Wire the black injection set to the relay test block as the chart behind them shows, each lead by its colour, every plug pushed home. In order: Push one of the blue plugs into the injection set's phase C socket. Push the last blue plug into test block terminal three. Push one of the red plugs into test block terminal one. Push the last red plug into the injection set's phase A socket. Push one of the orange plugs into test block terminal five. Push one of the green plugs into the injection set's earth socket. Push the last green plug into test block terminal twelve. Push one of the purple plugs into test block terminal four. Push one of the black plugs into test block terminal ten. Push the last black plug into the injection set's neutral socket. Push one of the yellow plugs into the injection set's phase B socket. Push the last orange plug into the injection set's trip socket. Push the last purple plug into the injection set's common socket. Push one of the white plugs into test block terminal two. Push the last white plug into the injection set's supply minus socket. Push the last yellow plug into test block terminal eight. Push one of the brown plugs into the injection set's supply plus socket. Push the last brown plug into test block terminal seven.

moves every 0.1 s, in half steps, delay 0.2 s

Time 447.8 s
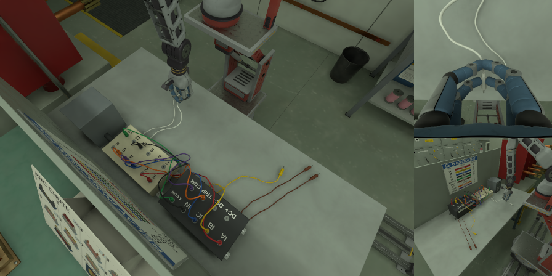C563 R470684396496600492420501560000t518495645i518504645m482511644r482490644e468529393

R484448417467488519500
R484454417467490519500
R482462418465492517500i500456463
R480468418465492517500
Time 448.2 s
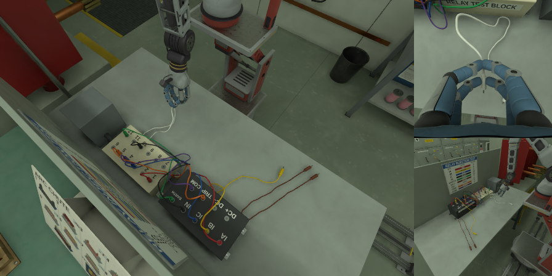C563 R467670376483593467415503552000t518495645i518504645m482511644r482490644e478517398

R477474420465494517500
R479476422465494519500
R477482424465496519500
R475484426465496519500t500532477
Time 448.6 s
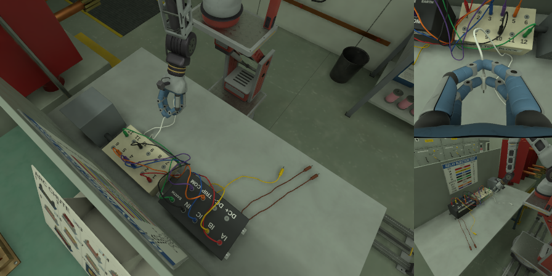C563 R462663359475580445412504547000t518495645i518504645m482511644r482490644e479519396

R474490429469498522500
R474494431470500524500
R474498431470504526500
R473500435470506526500
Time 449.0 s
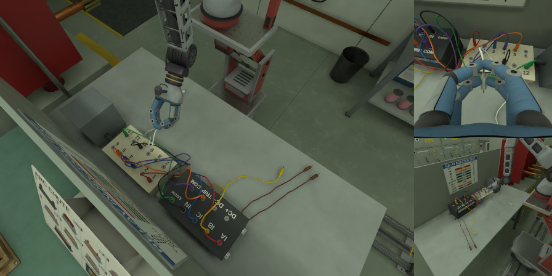C563 R457660345467563430410502544000t518496645i518504645m482511644r482490644e479525391

R473504437470508524500
R473508437468510524500
R471514439469512522500
R475516450473510518500
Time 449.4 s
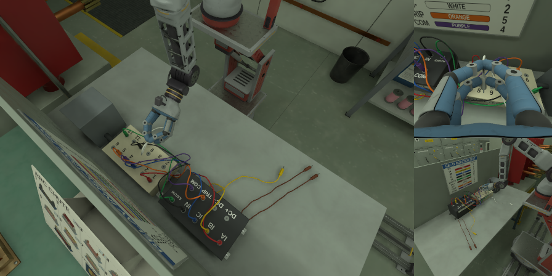C563 R451660330453537420413496550000t518496645i518504645m482511644r482490644e480542379

R486510474484506510500
hold
hold
hold
